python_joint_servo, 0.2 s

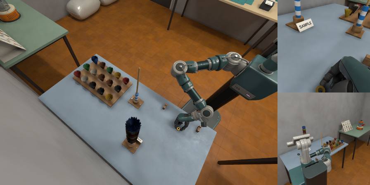R joints 79 40 -101 119 -147 98 -24, 534 -114 3, 42 20 -89, 43 -90 0, 13, tips 17 24 125, 16 61 126, 6 43 74, -10 40 66, -21 39 60. Torso joints 506. Base. Camera 938 -173 898, -38 -32 -87, -73 68 6
arm.servo_j([1.377, 0.698, -1.761, 2.069, -2.566, 1.711, -0.413])
arm.gripper.move(0.013)
arm.move_thumb(0.017, 0.024, 0.125)
arm.move_index(0.016, 0.061, 0.126)
arm.move_middle(0.006, 0.043, 0.074)
arm.move_ring(-0.010, 0.040, 0.066)
arm.move_little(-0.021, 0.039, 0.060)
torso.move(0.506)
base.move(0.000, 0.000, 0.000)

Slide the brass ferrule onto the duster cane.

arm.servo_j([1.370, 0.693, -1.768, 2.059, -2.572, 1.714, -0.407])
arm.gripper.move(0.000)
arm.move_thumb(0.015, 0.032, 0.124)
arm.move_index(0.016, 0.056, 0.126)
arm.move_middle(0.006, 0.044, 0.074)
